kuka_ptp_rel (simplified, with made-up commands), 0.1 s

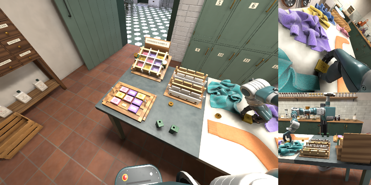R joints 87 90 -109 85 61 -91 129, 315 -650 16, -3 -1 -100, -62 -79 3, 37, tips 15 20 124, 24 72 125, 6 72 125, -10 40 62, -19 36 57. Torso joints 639. Base. Camera 127 -14 555, 63 -6 -78, -10 -99 0

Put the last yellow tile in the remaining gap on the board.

PTP_REL {A1 0.77, A2 0.72, A3 1.12, A4 1.11, A5 -0.41, A6 -1.85, A7 -0.53}
GRIP(22.4)
